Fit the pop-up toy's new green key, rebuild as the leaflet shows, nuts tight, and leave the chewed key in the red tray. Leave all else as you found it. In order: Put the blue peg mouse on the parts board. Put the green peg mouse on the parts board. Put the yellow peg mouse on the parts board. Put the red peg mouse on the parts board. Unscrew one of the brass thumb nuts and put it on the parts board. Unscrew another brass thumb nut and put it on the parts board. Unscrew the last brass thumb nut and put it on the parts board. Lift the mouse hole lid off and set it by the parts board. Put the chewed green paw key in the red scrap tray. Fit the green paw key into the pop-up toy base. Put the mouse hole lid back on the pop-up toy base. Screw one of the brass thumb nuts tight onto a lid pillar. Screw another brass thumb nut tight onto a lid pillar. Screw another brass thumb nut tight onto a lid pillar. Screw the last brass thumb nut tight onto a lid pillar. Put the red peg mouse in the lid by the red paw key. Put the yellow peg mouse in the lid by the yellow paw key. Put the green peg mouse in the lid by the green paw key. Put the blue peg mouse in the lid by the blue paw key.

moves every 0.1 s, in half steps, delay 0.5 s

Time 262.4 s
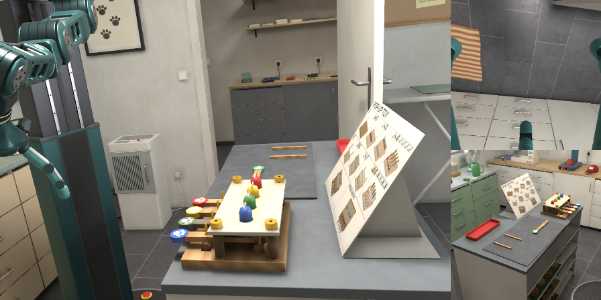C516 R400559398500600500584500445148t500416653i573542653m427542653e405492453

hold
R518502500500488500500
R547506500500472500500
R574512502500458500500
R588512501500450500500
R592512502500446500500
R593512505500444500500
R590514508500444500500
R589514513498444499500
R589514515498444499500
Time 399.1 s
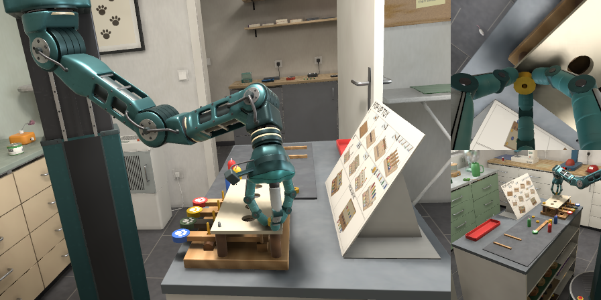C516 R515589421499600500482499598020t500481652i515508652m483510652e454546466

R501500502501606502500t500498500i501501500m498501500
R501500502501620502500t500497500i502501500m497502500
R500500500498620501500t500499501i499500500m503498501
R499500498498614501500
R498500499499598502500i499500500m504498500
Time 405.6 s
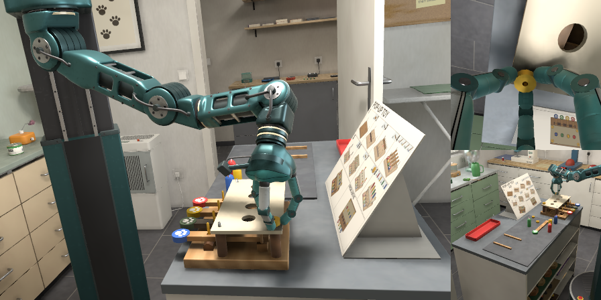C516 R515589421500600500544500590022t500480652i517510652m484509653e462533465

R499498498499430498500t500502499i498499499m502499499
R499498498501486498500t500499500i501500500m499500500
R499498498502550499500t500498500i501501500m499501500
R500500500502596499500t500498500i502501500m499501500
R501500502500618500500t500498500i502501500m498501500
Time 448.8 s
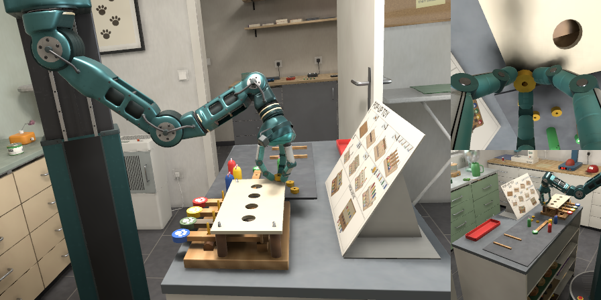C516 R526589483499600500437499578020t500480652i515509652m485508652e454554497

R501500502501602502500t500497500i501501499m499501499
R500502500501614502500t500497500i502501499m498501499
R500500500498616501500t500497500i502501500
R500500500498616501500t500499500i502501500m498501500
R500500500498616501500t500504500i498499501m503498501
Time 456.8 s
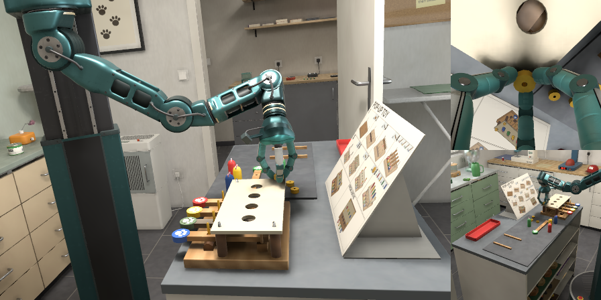C516 R526589483500600501493499600020t500480652i515509652m485509652e461546498

R502498499501456498500t500499500i500500501m500500501
R502498499502512499500i501500500m499500500
R500498500500568500500t500498500i501501500m499501500
R501502502501602502500t500498500i501501499m499501499
R500502500501614502500t500497500i502501499m498501499
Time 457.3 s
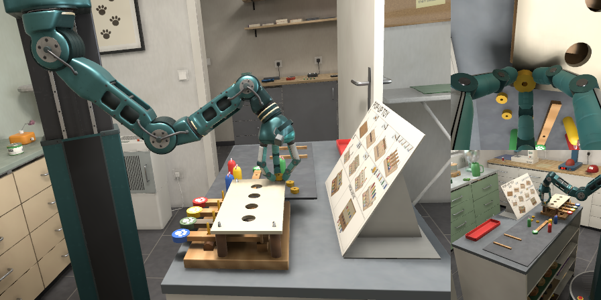C516 R526589483499600500411499545019t500480652i515509652m485509652e450557494

R500500500498616501500t500497500i502501500
R500500500498616501500t500499500
R500500500499616502500t500504501i497499501m503498501
R500498500499614502500t500504501m503499501
R499498498498590501500t500504500i496498500
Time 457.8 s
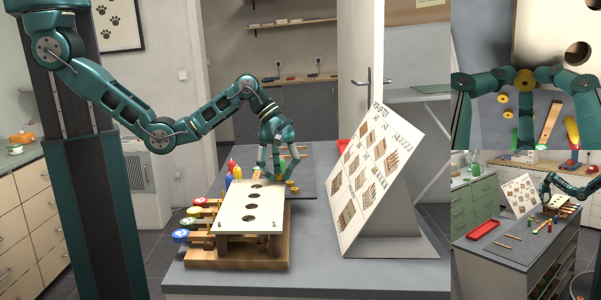C516 R526589483500600501422499563024t500478652i517510652m483510652e452556495

R499498498498546501500i499499499
R500500500500488500500t500505498i495497497m506497497
R500500500500432500500t500508496i490494495m511494494
R498500501500398500500i490494495
R498498501500386500500t500506497i492495496m508496496
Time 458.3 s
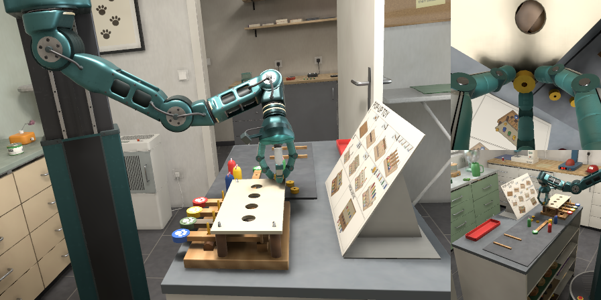C516 R526589483500600501516499599024t500478653i517510653m483510653e464541498

R498498499500386500500t500507497i491495496m509495496
R499498498499386498500t500509496i490494495m510495495
R500498500499386498500
R500498500502386499500
R500498500502410499500t500504498i495497497m505497497
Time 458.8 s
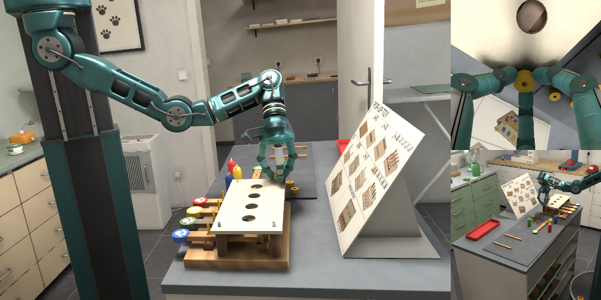C516 R526589483500600501504499600020t500480652i515509652m485509652e461546498

R502498499501454498500t500500501i500500501m499500500
R500498500499512498500t500499500i501500500
R501498502500568500500t500498500i501501500m499501500
R501500502501602502500t500498499i501501499m499501499
R500502500501614502500t500497500i502501500m498501500
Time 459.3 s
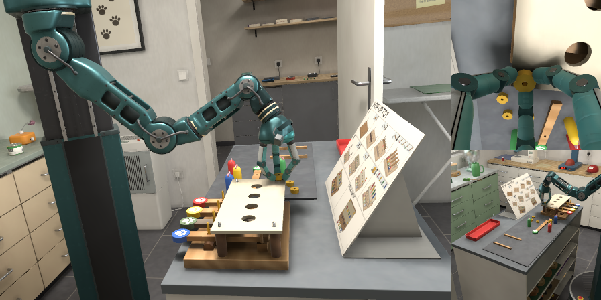C516 R526589483499600500411499546019t500480652i515509652m485509652e450557494

R500502500498616501500t500497500i502501500m498501500
R500500500498614501500t500498500i502501500m498501500
R500498500498614501500t500504500i496498500m503498500
R500498500499614502500t500504500i496498500
R499498498499590502500t500504501m503498501
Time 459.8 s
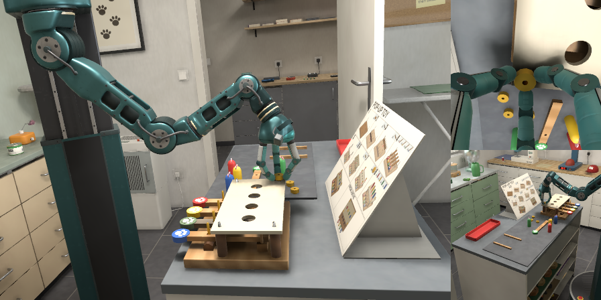C516 R526588483500600501423499563024t500478652i517510652m483510652e452556495

R499498496498546501500t500501500m501500500
Rt500504498i495497497m505497497
Rt500506497i492496496m508495496
Rt500504498i494496497m507496497
R500500500502474499500t500504498i493496497m509495496
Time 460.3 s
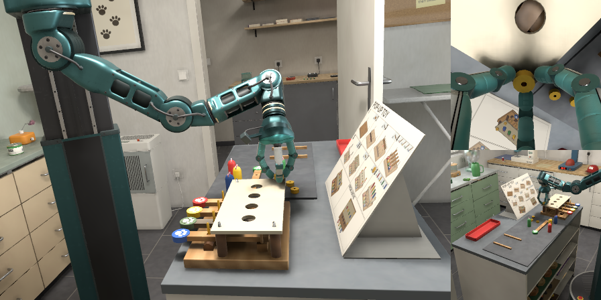C516 R526589483500600501516499599023t500478652i517510652m483510652e464542498

R500500500502430499500t500505498i492495496m510494495
R500500500500398500500i493496496m508496496
R500500500500386500500i492495496m508495496
R500500500500384500500t500507497i491495495m509495495
R500500500499386498500i490494495m510494495
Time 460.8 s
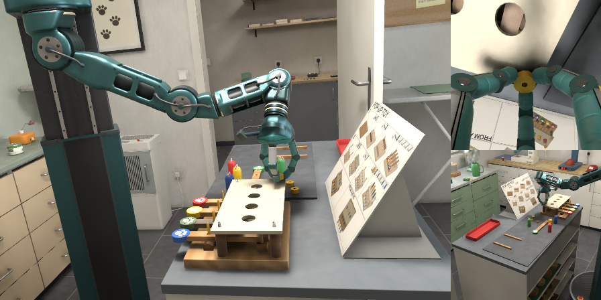C516 R526589483500600500535500594021t500480652i515509652m483510652e467537498

R500500500501386498500
R500500500501386498500
R502500499499412498500t500504499i495497498m505497498
R502500499499456498500t500501500i500500501m501500500
R502500501500512500500t500499500i501500500m499500500
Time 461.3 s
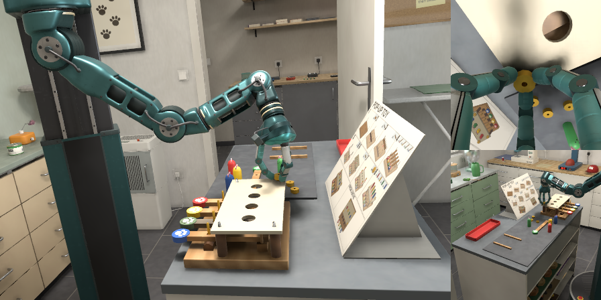C516 R526589483499600501454499589020t500480652i515509651m485509652e456552497

R501502502501568502500t500498500i501501500m499501500
R501502502501602502500t500497499i501501499m498501499
R500502500500614500500i501501499
R500500500500618500500t500498500i501501499
R500498500499618502500t500500501
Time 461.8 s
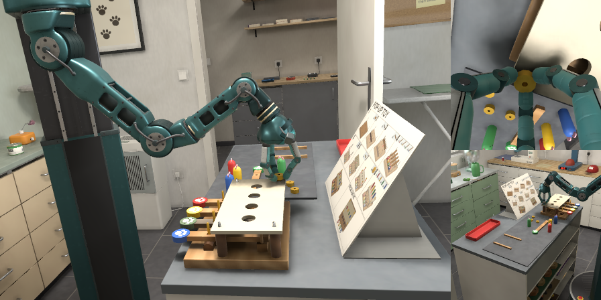C516 R526588483500600500404500527021t500480652i516509652m484509652e449558492

R499498498499618502500t500502501i497499501m502499501
R500500500499616502500t500503501i498499501
R499498498496590501500t500504501i497498501m503498501
R499496498498546501500t500501500i499500500m501500500
R498498499500488500500t500503498i495497497m505497497
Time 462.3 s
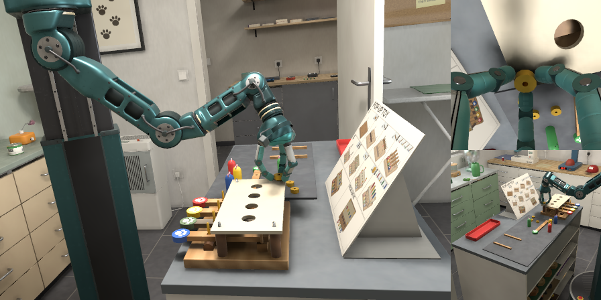C516 R526589483500600502454499589027t500477651i518510652m482510652e455552497

R498500501500432500500t500507496i490495495m510495495
R498500501500398500500i490494495m510494495
R499498498500386500500t500508497i490494495m510494495
R499498498500386500500
R499498498499386498500
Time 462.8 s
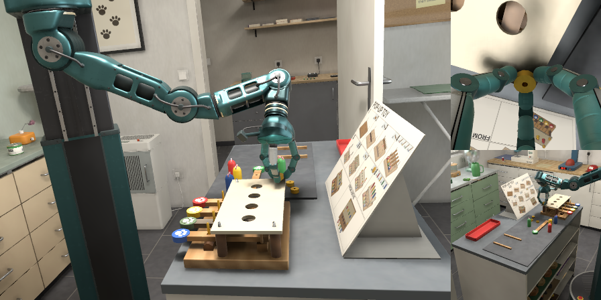C516 R527589483500600500535500594023t500479653i517510653m483510653e467537498

R499498498499386498500t500508496i490494494
R500498500501386498500
R502498499501410498500t500504498i495497497m505497497
R502498499499456498500t500500501i500500501m500500501
R502498499500514500500t500499500i501500500m499500500
